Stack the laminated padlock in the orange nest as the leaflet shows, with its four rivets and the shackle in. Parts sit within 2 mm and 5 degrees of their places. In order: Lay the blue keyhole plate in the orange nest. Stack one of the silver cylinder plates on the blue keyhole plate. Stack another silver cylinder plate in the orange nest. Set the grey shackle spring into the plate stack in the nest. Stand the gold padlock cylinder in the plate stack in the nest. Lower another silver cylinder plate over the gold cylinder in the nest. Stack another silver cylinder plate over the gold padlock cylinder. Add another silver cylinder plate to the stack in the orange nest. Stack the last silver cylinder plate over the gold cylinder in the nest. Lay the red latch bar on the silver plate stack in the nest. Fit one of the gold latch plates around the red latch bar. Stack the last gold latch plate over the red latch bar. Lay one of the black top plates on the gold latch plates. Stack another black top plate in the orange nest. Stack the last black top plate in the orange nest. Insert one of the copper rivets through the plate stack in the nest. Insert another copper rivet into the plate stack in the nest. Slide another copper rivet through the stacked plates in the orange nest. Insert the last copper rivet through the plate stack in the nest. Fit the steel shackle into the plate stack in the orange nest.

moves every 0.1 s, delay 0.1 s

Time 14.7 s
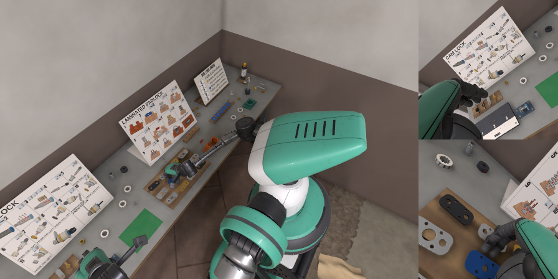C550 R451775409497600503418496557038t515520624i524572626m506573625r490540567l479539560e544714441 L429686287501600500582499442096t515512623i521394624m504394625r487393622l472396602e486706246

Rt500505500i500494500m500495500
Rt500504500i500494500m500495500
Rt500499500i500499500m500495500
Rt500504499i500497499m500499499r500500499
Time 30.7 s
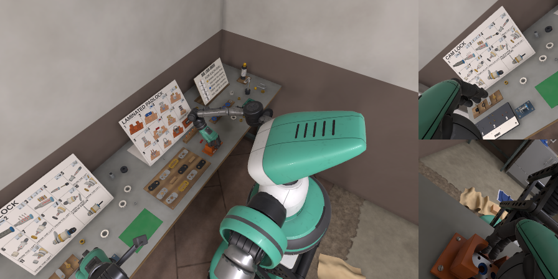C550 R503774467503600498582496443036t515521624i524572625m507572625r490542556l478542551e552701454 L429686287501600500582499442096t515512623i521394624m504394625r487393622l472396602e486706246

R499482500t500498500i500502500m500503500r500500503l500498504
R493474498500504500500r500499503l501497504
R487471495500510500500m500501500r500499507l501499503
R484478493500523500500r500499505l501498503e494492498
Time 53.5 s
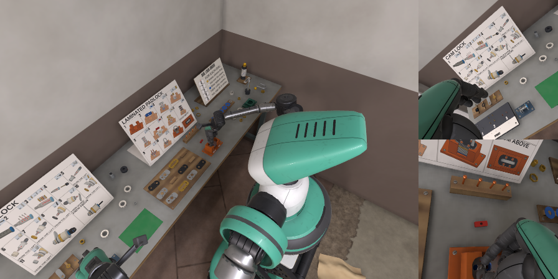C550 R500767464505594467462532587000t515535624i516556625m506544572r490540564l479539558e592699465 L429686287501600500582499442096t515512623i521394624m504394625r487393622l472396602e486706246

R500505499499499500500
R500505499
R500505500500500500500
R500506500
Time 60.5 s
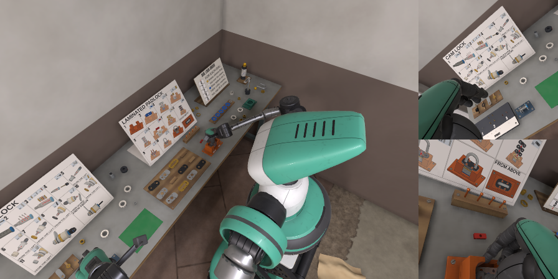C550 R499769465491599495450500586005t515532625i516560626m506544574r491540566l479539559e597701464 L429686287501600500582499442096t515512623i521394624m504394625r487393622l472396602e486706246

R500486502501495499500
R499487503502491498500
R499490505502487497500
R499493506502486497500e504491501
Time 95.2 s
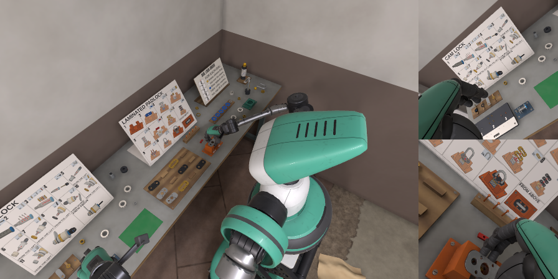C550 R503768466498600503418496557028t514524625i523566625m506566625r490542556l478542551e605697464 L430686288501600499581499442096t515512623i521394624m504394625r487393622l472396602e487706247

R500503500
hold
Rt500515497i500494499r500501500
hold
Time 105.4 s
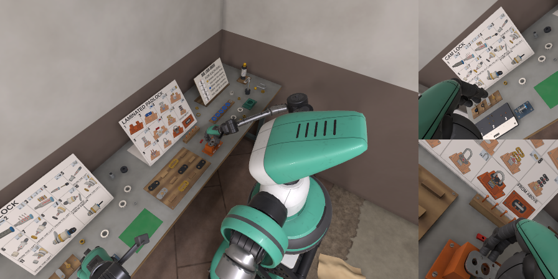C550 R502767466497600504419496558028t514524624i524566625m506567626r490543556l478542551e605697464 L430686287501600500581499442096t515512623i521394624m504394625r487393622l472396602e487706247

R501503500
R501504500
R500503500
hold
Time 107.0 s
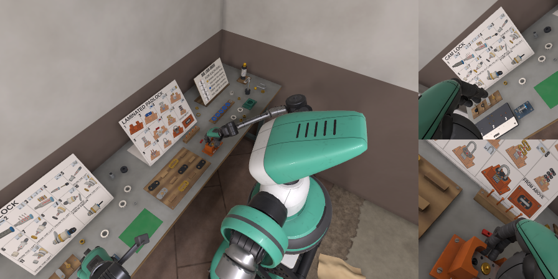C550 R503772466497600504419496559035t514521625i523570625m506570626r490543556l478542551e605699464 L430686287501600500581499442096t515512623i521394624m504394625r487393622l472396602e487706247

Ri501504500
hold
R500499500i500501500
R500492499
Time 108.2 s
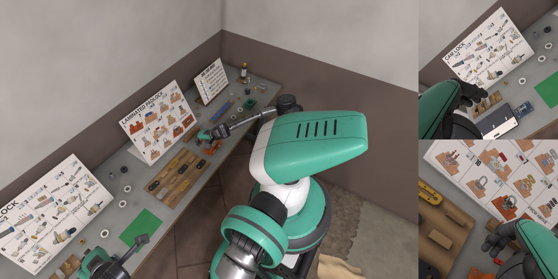C550 R487761448498600504418496558041t515519625i524574625m506575625r490540565l478539557e587701465 L430686287501600499581499442096t515512623i521394624m504394625r487393622l472396602e487706247

R467503459499499501500r500500501l501500502
R467503460e456511487
R467502460e455508484
R466502460500499500500l500500501e456508480
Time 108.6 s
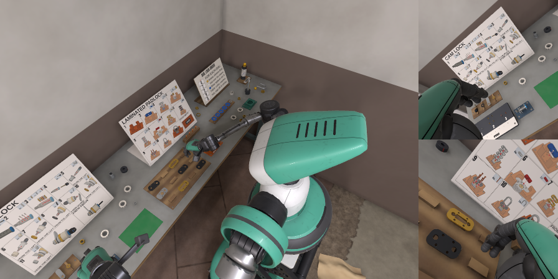C550 R473762431497600503418496557040t515520625i524574625m506575625r490540566l479539559e568706460 L430686288501600499581499442096t515512623i521394624m504394625r487393622l472396602e487706247

R466503459e458509477
R467503460500499501500e459508474
R468503460500499501500e461506472
R467502460e463504469
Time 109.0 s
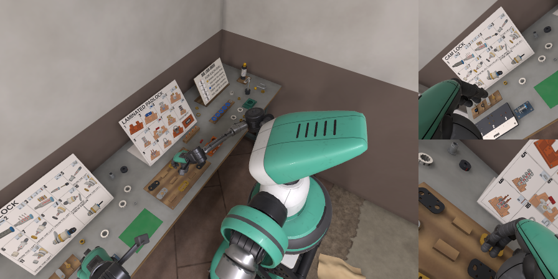C550 R459763414497600503417496556040t515520625i524574625m506575625r490540566l479539559e551709449 L430686287501600499581499442096t515512623i521394624m504394625r487393622l472396602e487706247

R467502460e464503466
R468502461500499501500e467502464
R470503463
R474506469500499501500
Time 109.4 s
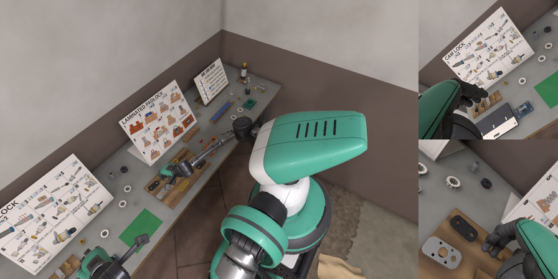C550 R445765397497600502416496555040t515520625i524574625m506575625r490540566l479539559e536710434 L430686287501600499581499442096t515512623i521394624m504394625r487393622l472396602e487706247

R480509476
R488512485
R494513493
R498508498
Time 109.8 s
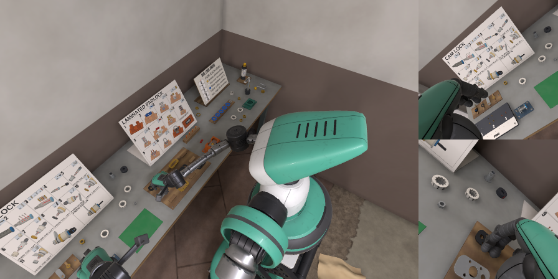C550 R439769390497600502416496555040t515520625i524574625m506575625r490540566l479539559e531712424 L430686287501600499581499442096t515512623i521394624m504394625r487393622l472396602e487706247

R500502500
hold
hold
R501503500
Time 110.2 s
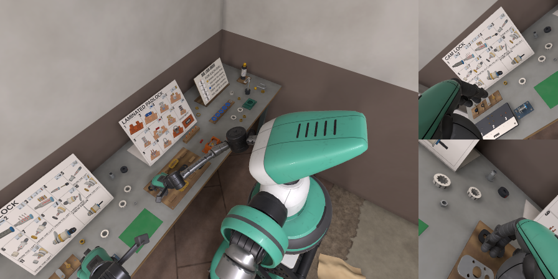C550 R438770390496600502416496554040t515520625i524574625m506575625r490540566l479539559e532713424 L430686287501600500581499442096t515512623i521394624m504394625r487393622l472396602e487706247

R501507500
R501510500
R501511500
R500509500
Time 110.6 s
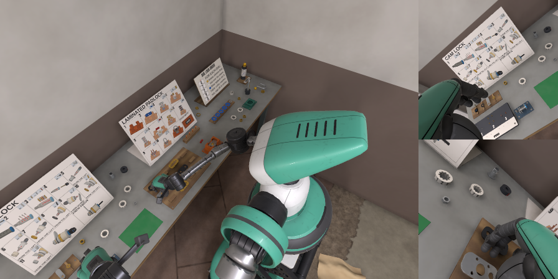C550 R439774390496600502416496555040t515520625i524574625m506575625r490540566l479539559e532714424 L430686287501600500581499442096t515512623i521394624m504394625r487393622l472396602e487706247

R500506500t500503500i500497500m500498500
R500503500t500505500i500495500m500496500
Rt500505500m500496500
Rt500505500i500495500m500496500
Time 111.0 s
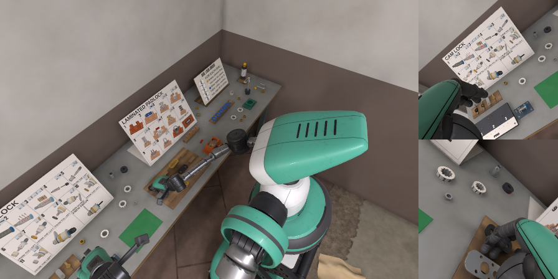C550 R439775390496600502416496554033t515523625i524570625m506571625r490540566l479539559e532715423 L430686287501600500581499442096t515512623i521394624m504394625r487393622l472396602e487706247

Rt500505500i500495500m500496500
Rt500505500i500495500m500496500
Rt500500499i500501500m500496500
Rt501505499i499498500m500499500
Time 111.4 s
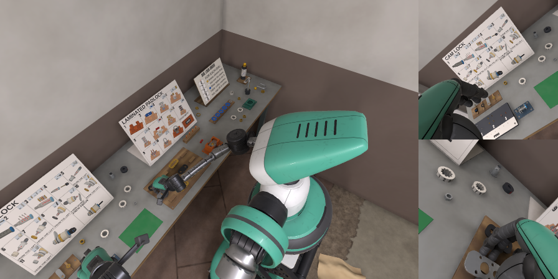C550 R439775390496600502416496554030t515524625i524568626m506568625r490540566l479539559e532715423 L430686287501600500581499442096t515512623i521394624m504394625r487393622l472396602e487706247

Rt501510498i499495499m500498499r500500498l500500499
Rt501516497i499492498m500496498r500500497l501500497
R500500501m500495498
R501493501500499500500t501515496i499492498m500494498r500500497l501501497e499494505
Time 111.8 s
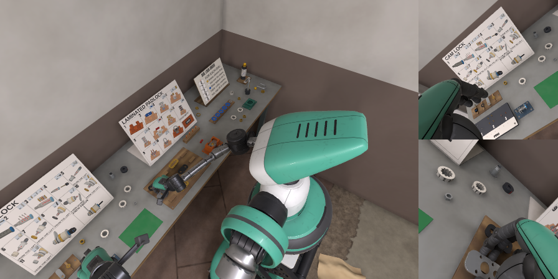C550 R439775390496600502416496554028t515525625i524567626m506568625r490540563l479539557e532715423 L430686287501600500581499442096t515512623i521394624m504394625r487393622l472396602e487706247

R501484502500496500500r500500497l501501498
R504474506500488500500l501501498
R510471512500479499500r500500497l500500498
R517475522500469499500
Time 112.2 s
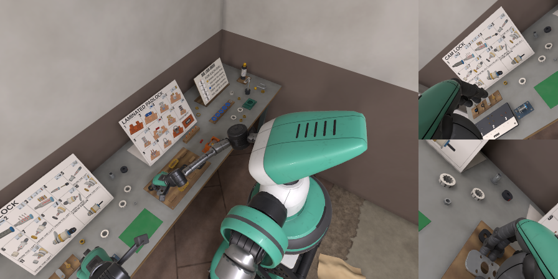C550 R441766392496600502408496540027t515526624i524567626m507568625r490540560l479540554e535710432 L430686287501600500581499442096t515512623i521394624m504394625r487393622l472396602e487706247

R525483530500463499500r500501497l500500498e537485552
R529491535499460499500e543484550
R531497536499459499500e542485541
R530500535499460499500i499491498r500501498l500501499e536483532
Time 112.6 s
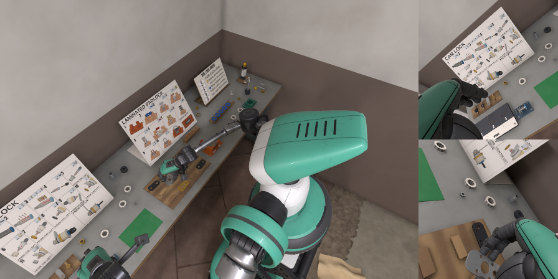C550 R452762406497600500401497485027t515526624i524567626m507568625r490541558l479540552e551704451 L430686288501600500581499442096t515512623i521394624m504394625r487393622l472396602e487706247

R528499534499462499500e530486523
R526499534499464499500
R526499533499464500500r499502499l500501499
R527500533499463500500
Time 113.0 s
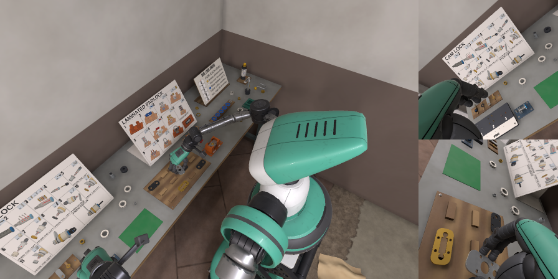C550 R464761419497600499423497437014t515534622i523562625m506564624r490542556l478541551e562702459 L430686287501600500581499442096t515512623i521394624m504394625r487393622l472396602e487706247

R529500535499461499500t501507498m500497499
R530500537499459498500t500503500i500498500m500498500
R531500537499458498500t499492504i501500502m500500502r500497510l501497509
R528499533499462499500t499494504m500499503
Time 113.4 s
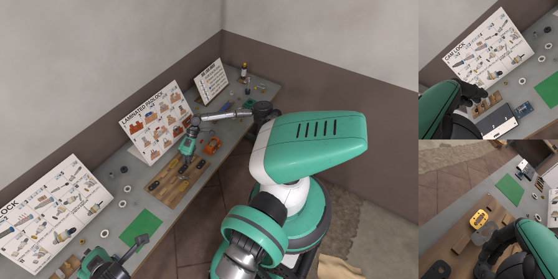C550 R476761434498600497470497405006t516539622i523558624m506561624r490542558l478541552e563704458 L430686287501600500581499442096t515512623i521394624m504394625r487393622l472396602e487706247

R517499519499477499500t499497503i500498501m500498502
R506499507t500503501i500494500m500496501
Rt500506500i500494500m500494500
R500500500t500506500i500494500m500494500
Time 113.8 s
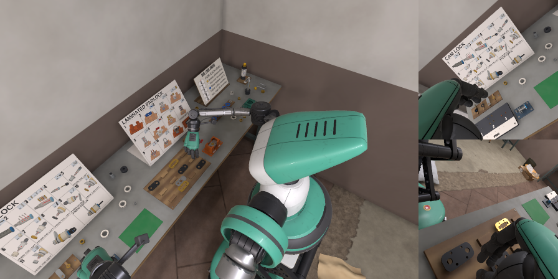C550 R480761439499600496489496401004t515537625i524554626m506558626r490540566l479539560e561704457 L430686287501600500581499442096t515512623i521394624m504394625r487393622l472396602e487706247

R500500500500500500500t500505500m500494499
Rt510505500i502509502m500501501r500500501
Rt534518491i506543501m501521506r500499513l500501503
Rt546533477i506571488m501560502r497522546l497505526
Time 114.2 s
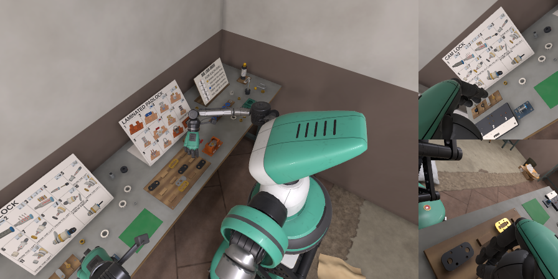C550 R480761440499600496489496401002t528545624i527565629m507559628r490539569l479539560e561704457 L430686287501600500581499442096t515512623i521394624m504394625r487393622l472396602e487706247

Rt537545463i504574473m498587481r493572550l489537544
Rt509547458i499550471m497571475r493603516l484574528
Rt494534468i496524480r495584486l485574503
Rt493516485i496508492l488544486
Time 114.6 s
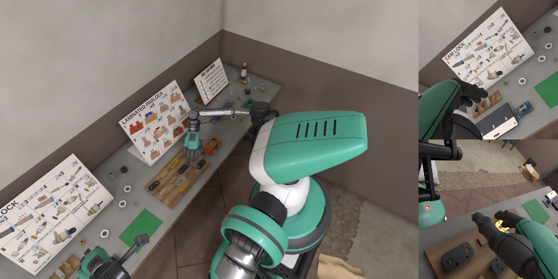C550 R480761439499600496489496401030t562598579i529640601m505646609r482634607l464604600e561704457 L430686287501600500581499442096t515512623i521394624m504394625r487393622l472396602e487706247

Rt496502499i495493507m499496503r500509492l497512492
Rt498487510i491465525m499462518r501480514l499496503
Rt491472513i490431529m500415505r504430518l503468513
Rt479460508i494422517m502407470r507403485l512432498
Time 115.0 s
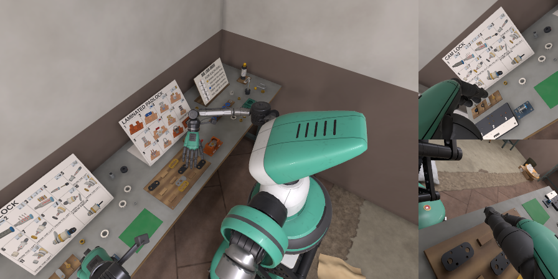C550 R480761439499600496489496401002t554591585i518609623m504606626r483617617l462607598e561704457 L430686287501600500581499442096t515512623i521394624m504394625r487393622l472396602e487706247

Rt468455496i499441502m502437450r507423451l515431468
Rt475467493r504465454l508457458
Rt486482495l505488472
Rt494494498i500497499m500500495r500499493l503499492
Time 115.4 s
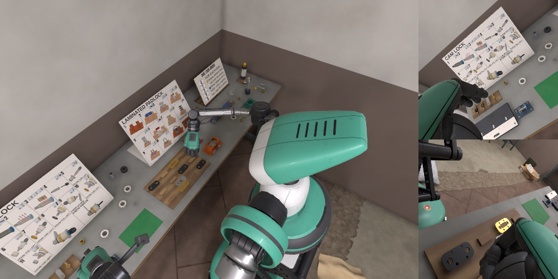C550 R480761440499600496489496401000t524547582i517551625m506543576r490540571l476539564e561704457 L430686287501600500581499442096t515512623i521394624m504394625r487393622l472396602e487706247

R500499500500501500500t497497499i500496499r500500495l501500496
R498500496500506500500t498498499
R496500492500512500500i501496499
R493501488501519500500i500499500
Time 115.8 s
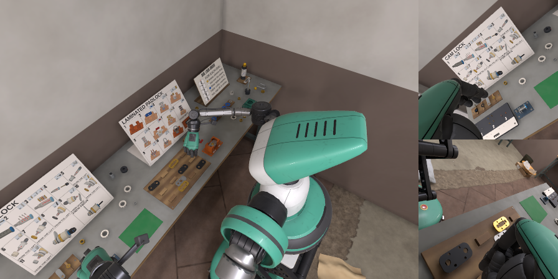C550 R479761438499600496481496402000t521544581i517547624m506544574r490540566l477539560e563704458 L430686287501600500581499442096t515512623i521394624m504394625r487393622l472396602e487706247

R491501486501526500500i500501500
R489502483501533500500
R488502480501537501500e519496508
R487501478501538501500e514492507
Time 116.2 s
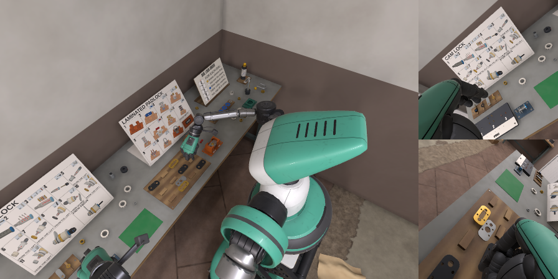C550 R475762431499600498440498420000t521544580i518545624m506544574r490540566l477539560e570704461 L430686288501600500581499442096t515512623i521394624m504394625r487393622l472396602e487706247

R487500479500538501500i500502501e508491505
R488501479500538500500e502496502
R488501479501538500500e497511496
R487502479501538500500e491523490
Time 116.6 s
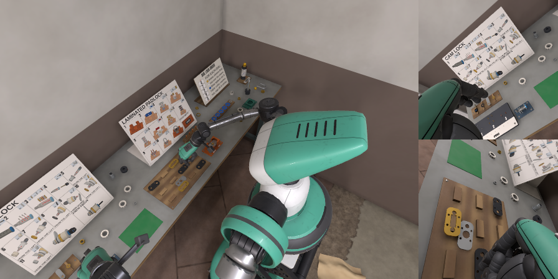C550 R470763422499600500407499463000t521544580i518547624m506544574r490540566l477539560e571704461 L430686287501600499581499442096t515512623i521394624m504394625r487393622l472396602e487706247

R486501479500540500500i499501500
R485501479500541501500
R485502479501541501500
R488505482501538500500
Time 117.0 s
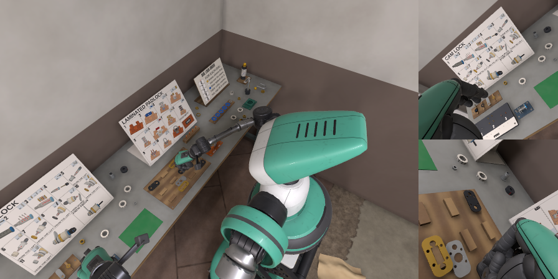C550 R464764413499600500402499519000t521544580i518546624m506544574r490540566l477539560e562713454 L430686287501600499581499442096t515512623i521394624m504394625r487393622l472396602e487706247

R492509487500532499500i500502501
R496511492500525499500
R498511497501518500500e487506486
R500508499501511500500
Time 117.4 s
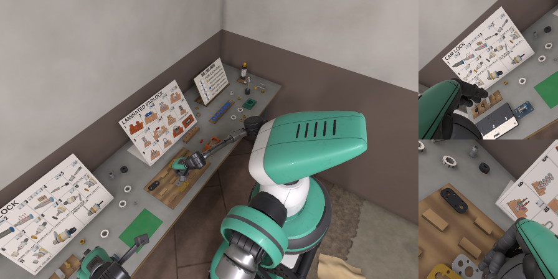C550 R461768410500600500416500554000t521544580i518548624m506544574r490540566l477539560e553718446 L430686287501600500581499442096t515512623i521394624m504394625r487393622l472396602e487706247

hold
hold
hold
R500502500
R500506500
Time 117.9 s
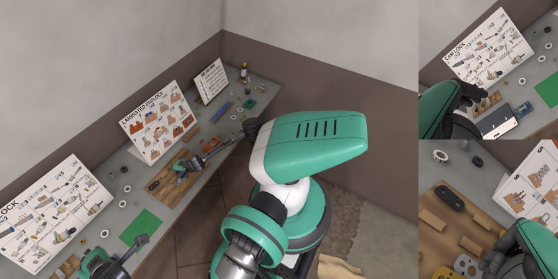C550 R461769410500600500418500558000t521544580i518548625m506544574r490540566l477539560e552718445 L430686287501600500581499442096t515512623i521394624m504394625r487393622l472396602e487706247

R500509500
R501511500
R501511500
R501511500
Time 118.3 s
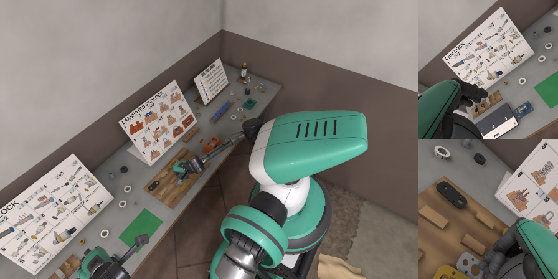C550 R461773410500600500418500558000t521544580i518548625m506544574r490540566l477539560e553720444 L430686287501600500581499442096t515512623i521394624m504394625r487393622l472396602e487706247

R500509500
R500506500
R498502498
R497501496
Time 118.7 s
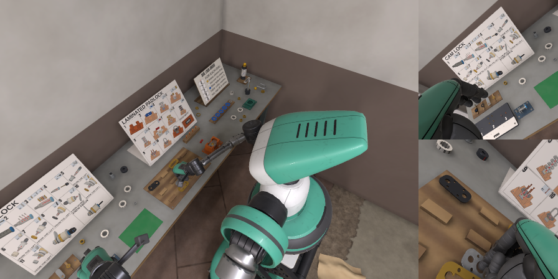C550 R461776410500600500418500558000t521544580i518547624m506544574r490540566l477539560e553721443 L430686287501600500581499442096t515512623i521394624m504394625r487393622l472396602e487706247

R496501493
R494501491i499501500
R493501489
R491501488
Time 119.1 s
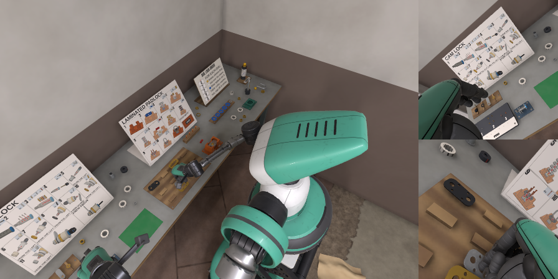C550 R459776407500600500418500558000t521544580i517546624m506544574r490540566l477539560e550722440 L430686287501600499581499442096t515512623i521394624m504394625r487393622l472396602e487706247

R491500487
R491500486
R491500487i499503501e488498490
R491500489
